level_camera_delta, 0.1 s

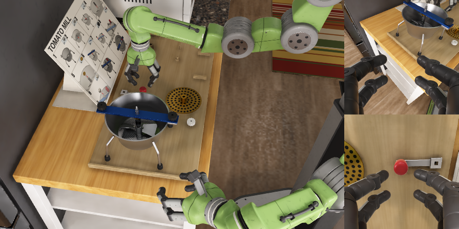R -100 925 960, 0 100 0, -98 1 17, 37, tips 18 -26 147, 18 26 147, -18 27 147, -18 -26 146. L 12 781 438, -51 58 64, 78 0 62, 44, tips 18 30 146, 18 -30 146, -18 -30 146, -18 30 146. Base. Camera 1003, 0 76 65, 100 0 0

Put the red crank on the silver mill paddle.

R500521500500499501499t500500500i500500500m500499500r500500500 L500500500500500500501t500501500i500500501m500500501r500500501 B500500500
